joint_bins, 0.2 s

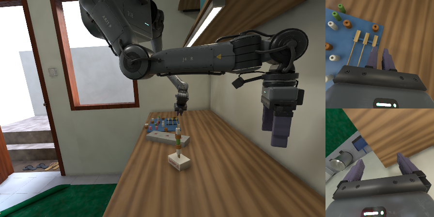R joints 25 -3 -6 71 1 -96 5, 570 -190 234, 0 0 -100, 0 100 0, 94. L joints -26 46 -20 89 -46 -78 14, 94 517 79, -31 59 -75, 88 47 0, 18. Torso joints 679. Base. Camera 459 -632 394, -40 89 -21, 92 40 -6

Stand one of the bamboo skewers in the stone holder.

128 128 128 128 128 128 128 255 132 142 96 126 150 130 127 49 128 128 128 128
